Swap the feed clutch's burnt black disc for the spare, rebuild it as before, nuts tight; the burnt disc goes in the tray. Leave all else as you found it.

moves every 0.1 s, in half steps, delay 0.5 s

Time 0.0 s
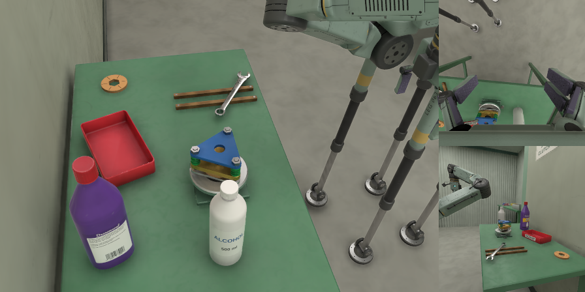C547 R601638404500600500529500404120e540614460

hold
B505501501
B518503502
B534505504
B546506505
B550507505
B544506504
B531504503
B513502502
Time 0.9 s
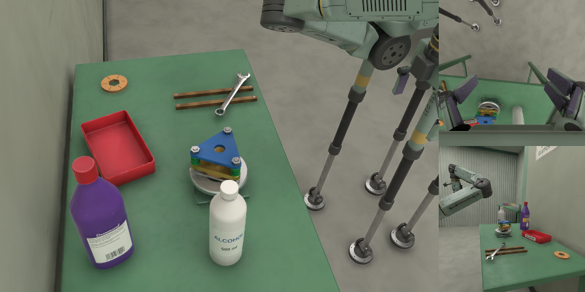C547 R598638402500600500529500404120e538614459

hold
hold
hold
hold
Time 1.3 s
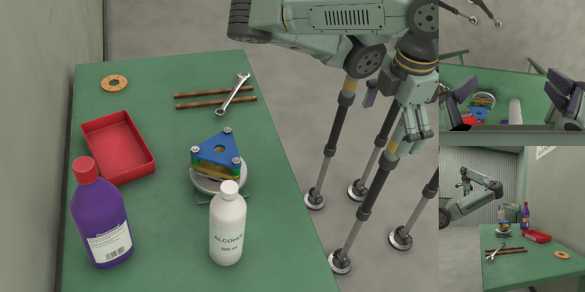C547 R580638393500600500530500405120e521614449

hold
R484498506500520500500
R466496511500542500500
R453496516500568500500
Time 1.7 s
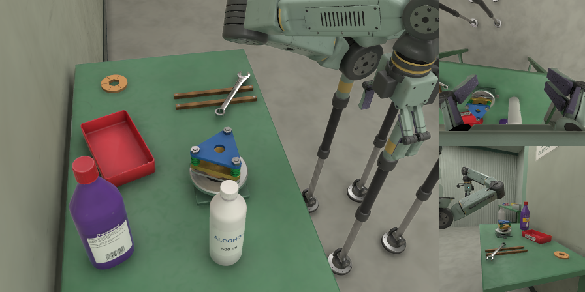C547 R580638392500600500531500405120e518614447

R449496518500586500500
R442496521500598500500
R442496521500598500500e495480567
R445496520500596500500e494492554
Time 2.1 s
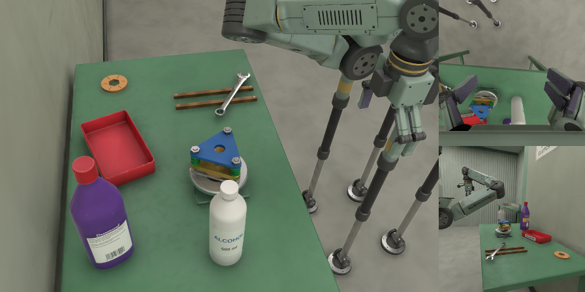C547 R578638393500600500521500402120e518614448

R444496518500600500500e492502548
R443496519500600500500e494500547
R443498519500598500500e499494550
R443498519502598501500e498498545
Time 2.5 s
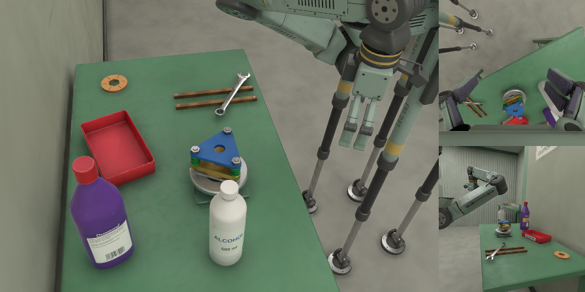C547 R566637397500600500461500408120e516608463

R443498519502598501500e501498544
R444500518500596500500e497504539
R443500519500598500500e501500542
R443500519500596500500e500504536
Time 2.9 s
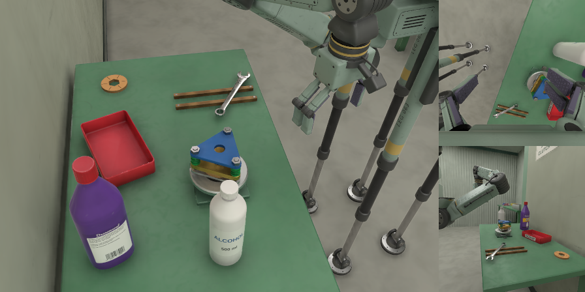C547 R555636401500600500410500456120e514607474

R445500520502596501500e504500537
R443502519502598501500e500504532
R443504519502600501500e508494534
R443506519499598502500e503502531
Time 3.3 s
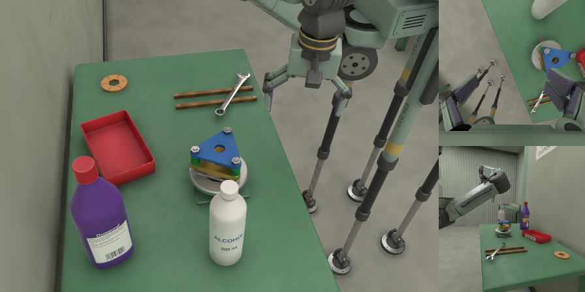C547 R543636405501600500404501526120e514607483

R445506520501598503500e506500531
R446508519500596500500e499510523
R446512519500598500500e505502525
R446518519500598500500e501506523
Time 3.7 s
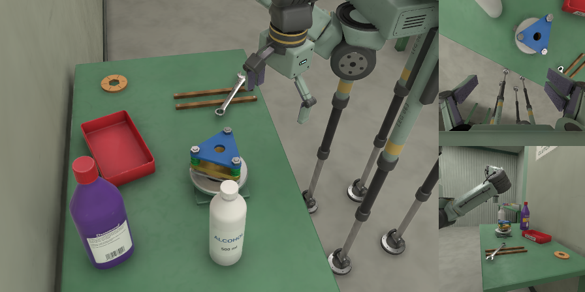C547 R531636409501600500444500583120e514607491

R450522517502596501500e501506520
R462530513500578500500e502504518
R474532509500556500500e506498519
R487520505500530500500e505498511
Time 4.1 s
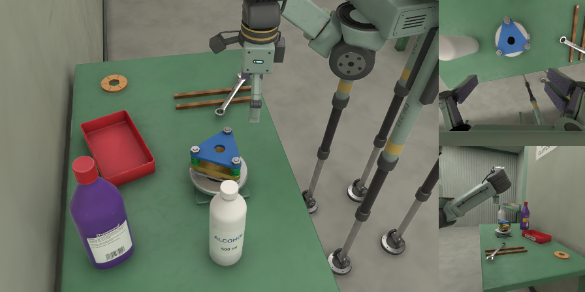C547 R519638413500600500512500599120e515608497

hold
R501500498
R503500499499500502500
hold
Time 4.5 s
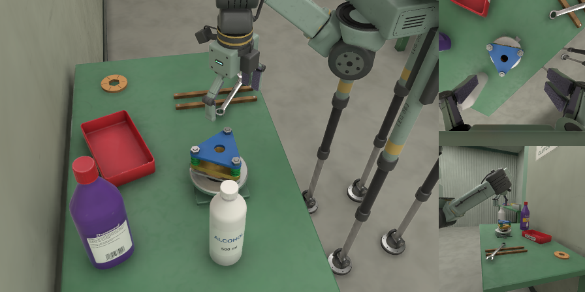C547 R510643416501600500567500574120e516609502

hold
hold
R505504486503500499460e486514481
R512510469503502499460e474524463
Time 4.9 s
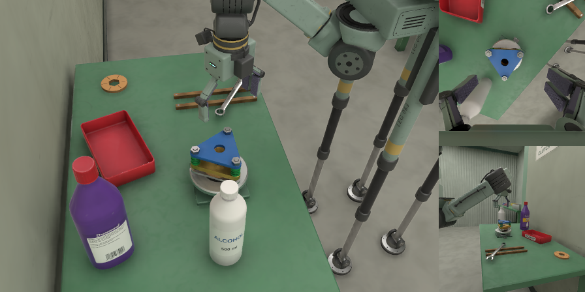C547 R509645416500600500573500568120e516609503

R519524448500502500460e476520450
R523538438500502500460e483510447
R524552441500504500460e485512451
R518562449500504500460
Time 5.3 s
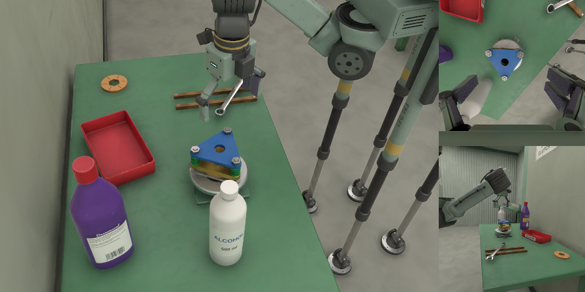C547 R509645416500600500574500568120e516609503

R512558469500502500460
R505542486499502502460
R502522497497502501460
R500508500498500499463
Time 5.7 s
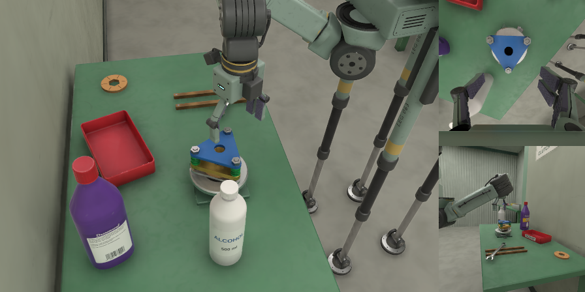C547 R513651405500600501575499567096e512612494

R500500500
hold
hold
hold
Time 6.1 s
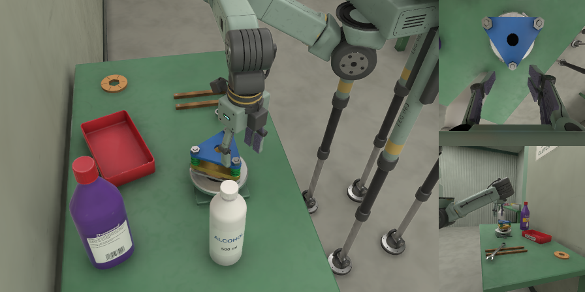C547 R515662400500600501576500565060e510615488

hold
R498510506500502500500
R496522509
R495528507
